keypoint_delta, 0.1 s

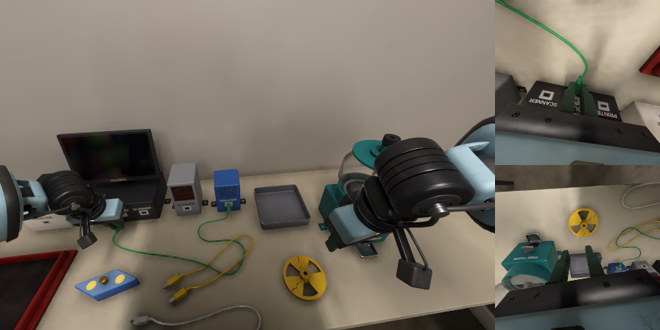R 180 359 214, -7 98 20, -95 0 -30, 30. L -382 505 356, -3 96 29, -99 1 -13, 11. Base. Camera 558, 0 62 78, 100 0 0

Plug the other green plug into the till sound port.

R500500500 L493502510512500500491500497 B500500500
